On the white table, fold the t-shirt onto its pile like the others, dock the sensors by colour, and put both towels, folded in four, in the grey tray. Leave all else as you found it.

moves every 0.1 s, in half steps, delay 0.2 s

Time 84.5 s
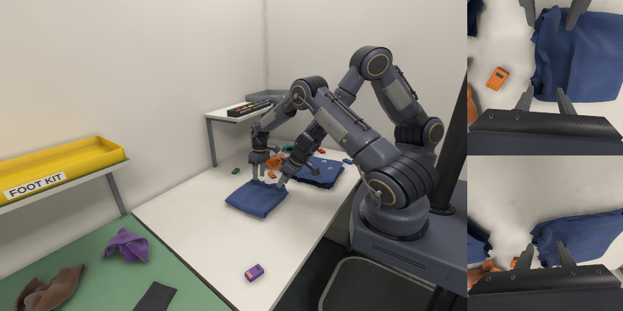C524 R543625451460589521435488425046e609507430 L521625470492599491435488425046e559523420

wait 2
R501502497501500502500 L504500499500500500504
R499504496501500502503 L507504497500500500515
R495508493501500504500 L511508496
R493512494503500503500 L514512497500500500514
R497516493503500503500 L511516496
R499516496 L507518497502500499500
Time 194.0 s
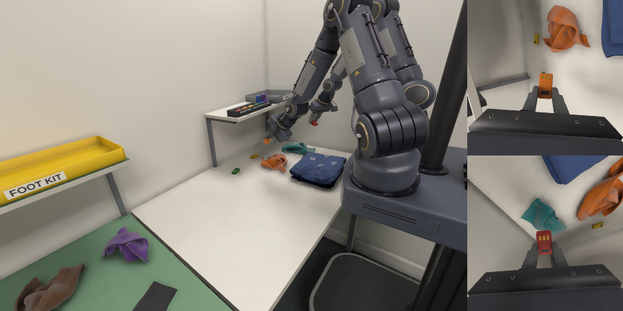C524 R603582542475587542409493460027e641466478 L533581478459573554536568436027e584470415

R470458488508490505500 L498450501489520528500
R468458488508490505500 L499448503489520528500
R471458490508490505500 L500446504489520528500
R471458490510490505500 L500446506489520528500
R470458488510490505500 L501444508489518528500
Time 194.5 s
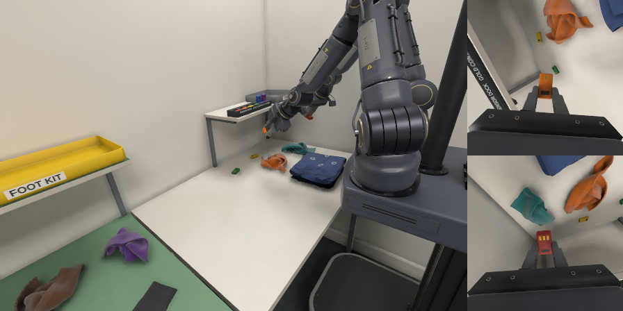C524 R595572539467583545413492451027e644462472 L532568479452567556506566426027e597468410

R468458488508490505500 L500444511487518528500
R469458490508490505500 L499442513487518528500
R469458490508490505500 L499444513486518526500
R467458487510490505500 L499446513486516526500
R467458487510490505500 L497448514485516529500
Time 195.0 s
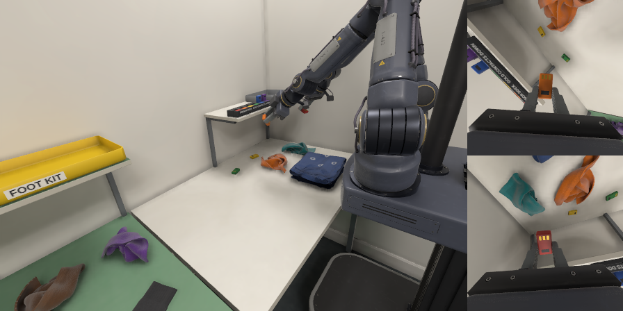C524 R587561537459578548418493443027e647460466 L532554482446561558478556420027e607467406

R468458488510490505500 L497450514485516529500
R466458489508492505500 L496452517485516527500
R466460489508492505500 L495456515485516527500
R466460489508490505500 L491460516485516529500
R465460487508490505500 L490464514485516529500
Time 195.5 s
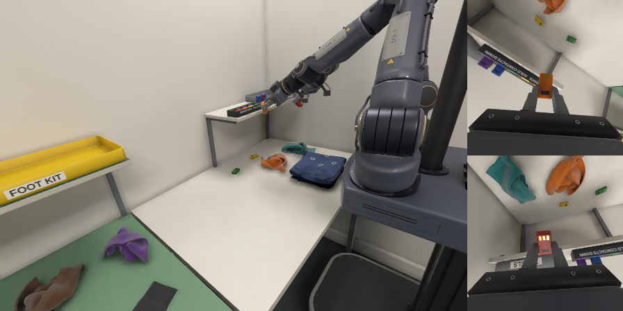C524 R579551535452572551423494436027e649458461 L531541486440555558454536418027e614468404

R465460487508490505500 L489470517485514527500
R464460488510490505500 L486476514484514525500
R464460490510490505500 L482482515484512521500
R464462488508490505500 L478486517487512516500
R465462487508490505500 L482492515493506509500
